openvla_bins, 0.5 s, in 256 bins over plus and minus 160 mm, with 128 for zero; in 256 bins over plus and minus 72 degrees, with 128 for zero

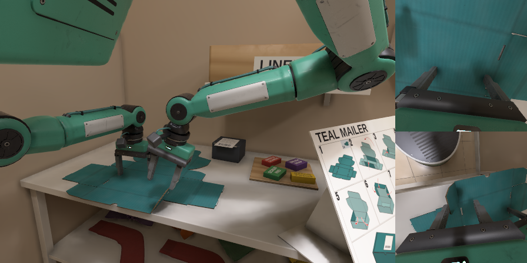R -97 130 643, -31 89 33, -90 -38 20, 58. L -220 149 828, -1 96 26, -96 -9 28, 109. Base. Camera 377, 2 -97 -26

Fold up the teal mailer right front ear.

85 150 148 130 127 134 92 128 128 129 128 128 128 255 128 128 128
